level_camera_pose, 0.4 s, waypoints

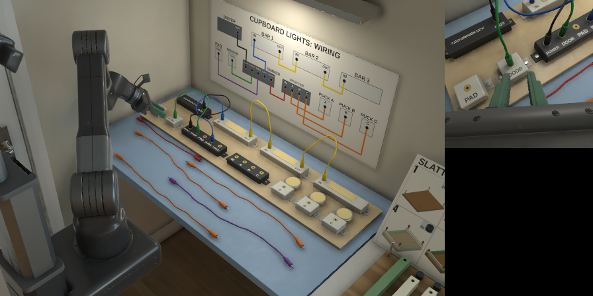R -215 1148 1693, 70 68 21, 29 0 -96, 24. Camera 1233, 1 61 79, 100 -1 0
R446787673570568521529500404024

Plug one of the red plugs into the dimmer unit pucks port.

R439787672542591499497500400024
